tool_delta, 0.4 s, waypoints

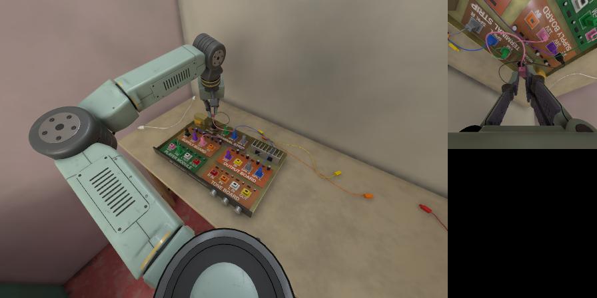R -46 388 555, -3 96 28, -99 2 -16, 12. Base. Camera 547, 0 75 67, 100 0 0

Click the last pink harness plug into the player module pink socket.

R500500500500499500488 B472494500
